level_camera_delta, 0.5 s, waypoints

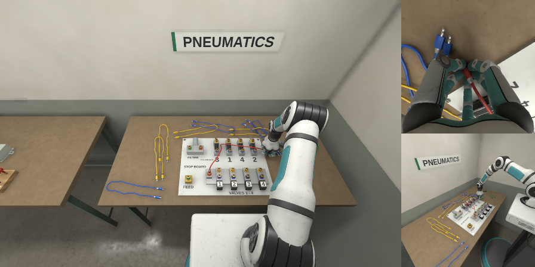R 441 916 597, 12 99 -1, -99 12 8, 15, tips 0 -21 145, 12 -4 146, 7 9 144, -9 10 145, -15 -4 146. Base. Camera 933, 0 77 64, 100 0 0

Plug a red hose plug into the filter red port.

R500500500500500500538t500485502i520494501m513518502r490516502l484493501 B500500500
